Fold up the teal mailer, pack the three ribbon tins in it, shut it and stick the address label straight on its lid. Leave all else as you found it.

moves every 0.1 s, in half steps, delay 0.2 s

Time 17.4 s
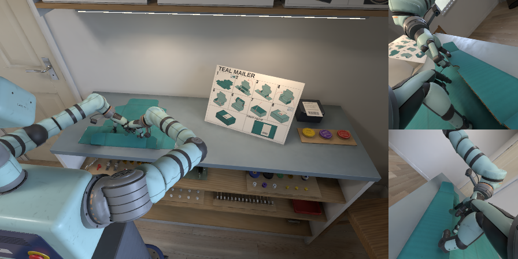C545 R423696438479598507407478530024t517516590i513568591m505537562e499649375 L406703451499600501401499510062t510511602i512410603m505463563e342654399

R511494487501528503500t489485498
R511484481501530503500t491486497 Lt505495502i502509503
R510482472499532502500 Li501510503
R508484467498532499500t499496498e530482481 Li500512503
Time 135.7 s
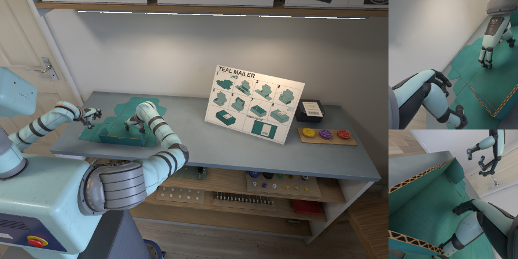C545 R421702452503598517405498530081t513491602i518585605m503590605e482663379 L378683448504599513472513405030t513490591i513431592m505464563e308667390

Rt502504500 L488518574508534495500
L487522576506534496500
L490534579506532496500
L493550576507526494500
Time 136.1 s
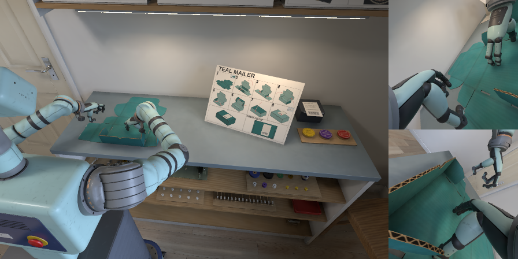C545 R421702452503598517405498530081t513491602i518585605m503590605e482663379 L375687465510598516446519418030t513490591i513431592m505464563e303660393

L497570565506518496500
L503576550503510499500
Rt502503501 L502550529
L501518509
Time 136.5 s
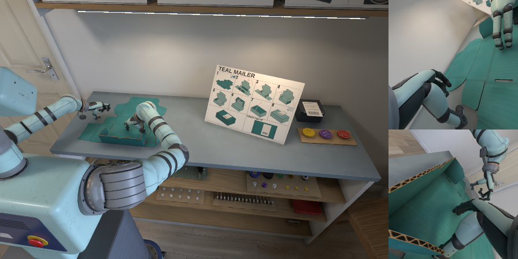C545 R421702452503598517405498530081t513491602i518585605m503590605e482663379 L374699479515598516435522427030t513490591i513431592m505464563e308660396

hold
hold
hold
hold
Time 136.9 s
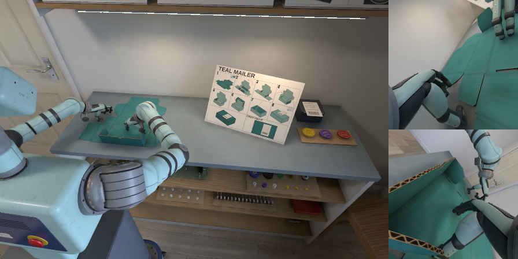C545 R421702452503598517405498530081t513491602i518585605m503590605e482663379 L374703481515597517434522428030t513490591i513431592m505464563e312661397

L502500501
L504500501
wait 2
L500498500
hold
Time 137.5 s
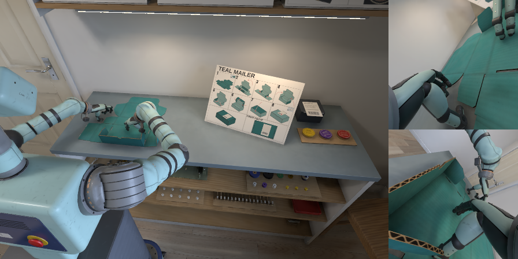C545 R421702452503598517405498530081t513491602i518585605m503590605e482663379 L375703481515597517435522428030t513490591i513431592m505464563e313661397

hold
Rt503503500
hold
hold
hold
hold
hold
hold
Rt503503501i502489502
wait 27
L503506499
L504512500
L507508498
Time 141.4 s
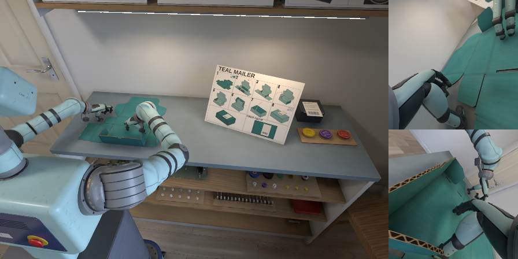C545 R421702452503598517404498529081t513491602i518585605m503590605e482663379 L375703481515597517435522428030t513490591i513431592m505464563e313661397

Ri502489502 L510504497
L513504499
L513502500t502500500
L509496499
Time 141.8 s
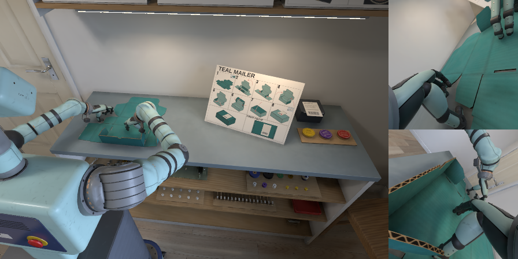C545 R421702452503598517404498529081t513491602i517585605m503590605e482663379 L376704481515598517434522428030t511490591i513431592m505464563e314661397

L509486499t504500500
L515464499
L518454498t505499500
L498486499t507499499
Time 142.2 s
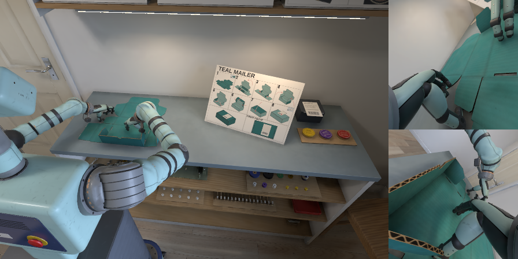C545 R421702452503598517404498529081t513491602i517585605m503590605e482663379 L377703481515598516434522428031t510491591i513431592m505464563e314661398

L477526504t507499499
L482536504t505499499
L498524499t499500500
L513512499t497500500
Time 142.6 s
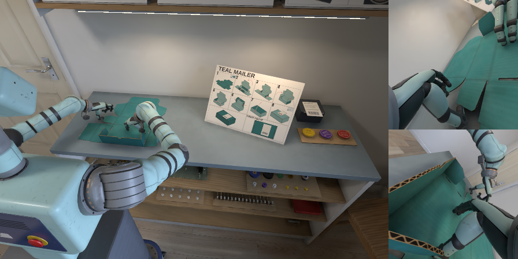C545 R421702452503598517404498529081t513491603i517585605m503590605e482663379 L375701481515597517434522428030t515490591i513431592m505464563e312660398

L522502498
L518494498t498501500
L513486499
L515474499
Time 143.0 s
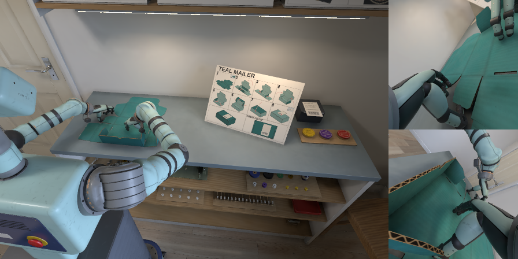C545 R421702452503598518404498529081t513491603i517584605m503590605e482663379 L377704480515598516434522428030t511490591i513431592m505464563e314661397

L518464498t504499500
L525462496503504503500
L529464496507510505500t506498500
L534468493508516507500t506498500
